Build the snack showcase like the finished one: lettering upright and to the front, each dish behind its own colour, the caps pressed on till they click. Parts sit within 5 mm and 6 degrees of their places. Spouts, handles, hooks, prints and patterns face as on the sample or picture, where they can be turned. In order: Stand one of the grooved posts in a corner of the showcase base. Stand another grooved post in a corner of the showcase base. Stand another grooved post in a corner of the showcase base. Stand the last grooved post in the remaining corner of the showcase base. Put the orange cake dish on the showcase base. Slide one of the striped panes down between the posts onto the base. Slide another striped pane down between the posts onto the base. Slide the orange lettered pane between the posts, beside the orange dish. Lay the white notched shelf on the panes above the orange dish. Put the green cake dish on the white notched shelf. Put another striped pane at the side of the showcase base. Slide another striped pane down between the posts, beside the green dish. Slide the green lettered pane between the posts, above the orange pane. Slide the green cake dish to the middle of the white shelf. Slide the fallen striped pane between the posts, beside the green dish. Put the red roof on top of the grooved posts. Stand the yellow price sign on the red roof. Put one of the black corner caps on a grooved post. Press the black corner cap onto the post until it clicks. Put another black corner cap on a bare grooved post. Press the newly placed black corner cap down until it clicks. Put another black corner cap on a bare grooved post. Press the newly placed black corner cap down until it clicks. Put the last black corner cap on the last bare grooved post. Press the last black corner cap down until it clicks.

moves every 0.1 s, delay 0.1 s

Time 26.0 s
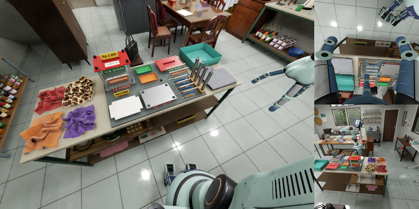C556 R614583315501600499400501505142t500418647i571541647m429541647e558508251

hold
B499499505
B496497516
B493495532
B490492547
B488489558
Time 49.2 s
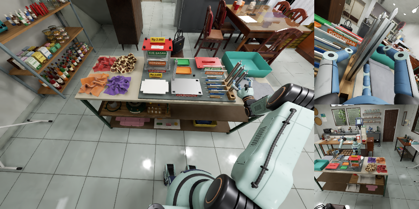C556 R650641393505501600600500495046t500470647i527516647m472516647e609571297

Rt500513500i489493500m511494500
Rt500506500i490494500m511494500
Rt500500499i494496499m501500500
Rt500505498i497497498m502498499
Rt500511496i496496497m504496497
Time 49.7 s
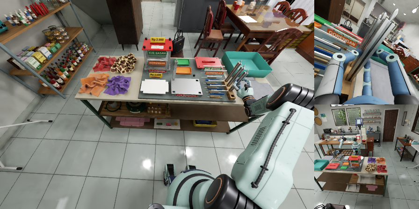C556 R650641393505500600600500495025t500477647i515510647m483511647e609571297

Rt500514495i493494495m508493495
Ri492492495m509492495
Rt500511496i493491496m507492496
Ri496491497m504492497
hold
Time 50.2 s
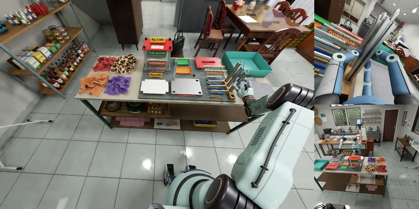C556 R650641393505500600600500495020t500479648i512511646m487510645e609571297

hold
R500493500t500512495i498491498m502492498
R500484500
R500475500
R499468500500500501500
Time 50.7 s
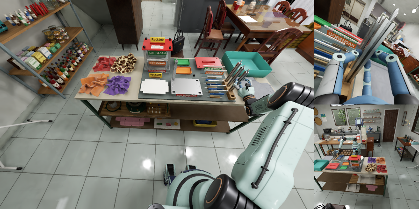C556 R650637393505501600600500495020t500479648i512510646m487510646e608567296

R493461503499499502500t500513495i499491498m502492498
R486457507498499502500
R475459512497499503500
R465467516497498503500
R459476519497498502500
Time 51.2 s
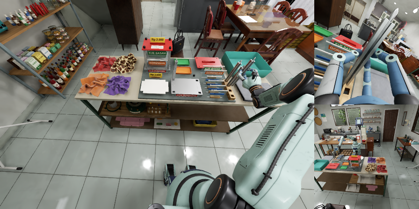C556 R642616397503504600600504497020t500479648i512510646m487510646e598549293

R454483522497499502500
R452489522498499502500
R452493522498499502500
R453497522498499502500
R452501522498499503500
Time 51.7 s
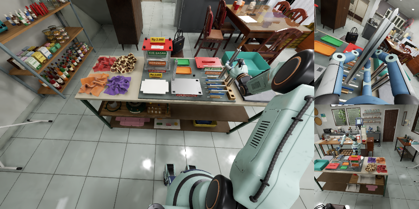C556 R614609410501509600600508499020t500479648i512510646m487510646e583542297

R452507521497498503500
R454514520497498502500
R463523517497498502500
R474528512497499503500
R486526506498499502500
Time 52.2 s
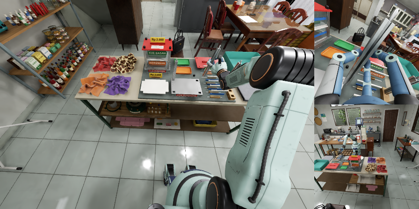C556 R593619419498514599599513501020t500479648i512510646m487510646e574546303

R493521503499499501500
R498515501499499501500
R499510500
R500506499
R500503499
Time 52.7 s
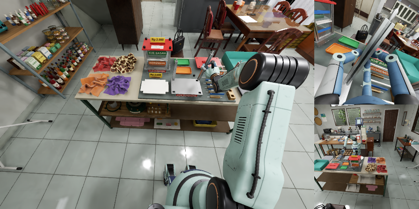C556 R590626420496516599599514502020t500479648i512510646m487510646e574551307

hold
R500500500
hold
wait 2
R500503504500501501500
R500507508501501501500
